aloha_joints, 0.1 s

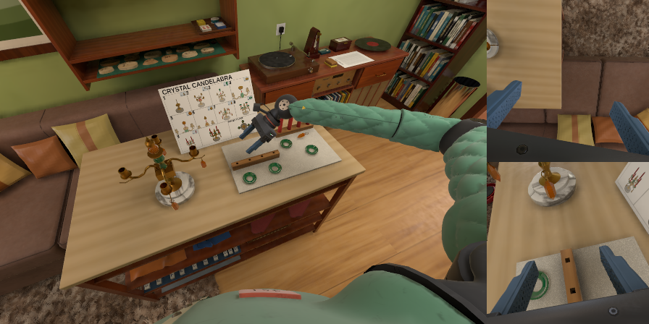R joints 64 53 -81 107 -67 53 -61, 691 -150 137, -12 76 -64, 99 16 0, 76. L joints 21 109 -8 109 114 -95 16, 539 597 556, 0 0 -100, 0 100 0, 110. Torso joints 748. Base. Head -9 50. Camera 136 -68 706, 63 -8 -78, -16 -99 -4
[0.363, 1.910, -0.148, 1.910, 1.982, -1.661, 0.278, 1.00, 1.116, 0.921, -1.408, 1.876, -1.174, 0.924, -1.063, 0.70, 0.748, 0.000, 0.000, 0.000, -0.163, 0.875]

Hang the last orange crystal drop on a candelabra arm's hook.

[0.375, 1.911, -0.160, 1.909, 1.981, -1.662, 0.276, 1.00, 1.104, 0.979, -1.388, 1.842, -1.147, 0.958, -1.116, 0.70, 0.748, 0.000, 0.000, -0.001, -0.163, 0.875]
